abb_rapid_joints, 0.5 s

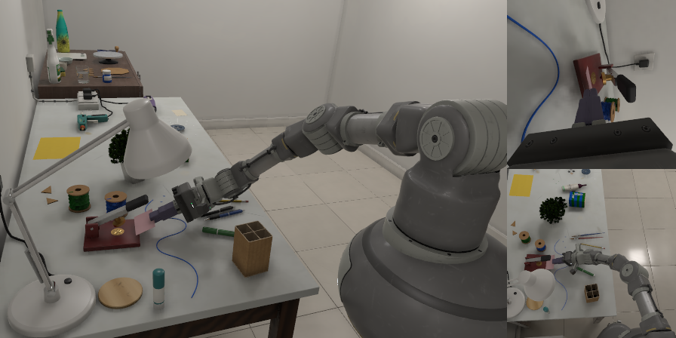R joints 46 104 44 52 41 36 -44, 693 -115 801, 69 60 -41, 30 27 91, 0. Torso joints 250. Camera 104 690 1438, 33 -84 -43, -91 -40 9
MoveAbsJ [46.1,104.4,44.2,51.9,40.7,36.3,-43.6], vmax, fine, tool0;
g_MoveTo 0.0;
Set_torso [249.9];

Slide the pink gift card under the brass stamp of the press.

MoveAbsJ [36.9,108.2,44.8,39.9,41.3,37.7,-39.0], vmax, fine, tool0;
g_MoveTo 1.4;
